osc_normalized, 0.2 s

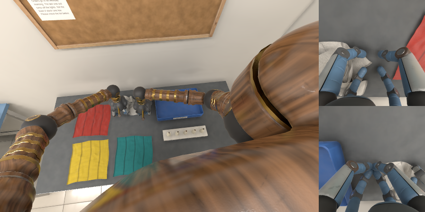R 521 -124 872, 1 0 -100, 92 39 1, 7, tips 0 -11 178, 9 2 179, -1 16 178, -11 2 178. L 634 33 840, 1 7 -100, -53 84 5, 54, tips 0 36 179, 36 1 179, -2 -37 178, -36 0 179. Base. Head -28 64. Camera 92 -29 1861, 38 -20 -90, -46 -89 0

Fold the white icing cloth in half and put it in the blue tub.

[0.000, 0.000, 0.000, 0.000, 0.000, 0.000, 1.00, 0.000, 0.000, 0.000, 0.000, 0.000, 0.000, 0.000, 0.000, 0.000, 0.000, 0.000, 0.000, -0.004, -0.012, 0.002, 0.000, 0.000, 0.000, 0.53, 0.000, -0.017, 0.000, -0.017, 0.003, 0.000, 0.001, 0.010, 0.000, 0.014, 0.000, 0.001, 0.000, 0.000, 0.000, 0.000, 0.000]
